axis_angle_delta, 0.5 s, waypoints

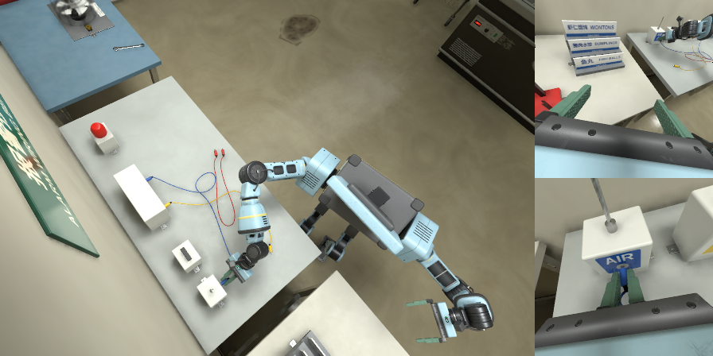R 708 -268 880, 72 -16 -67, -22 -98 0, 13. L 398 383 1055, 60 -60 -53, -70 -71 0, 110. Base. Camera 810 -189 2186, -41 -16 -90, -61 78 13

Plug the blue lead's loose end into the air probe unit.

right position: 1.5 -0.4 -0.2; rotation: 0.18 -0.88 0.44 0.2; gripper: 0.0
left position: 0.1 0.0 0.0
base: 0.0 0.0 0.0
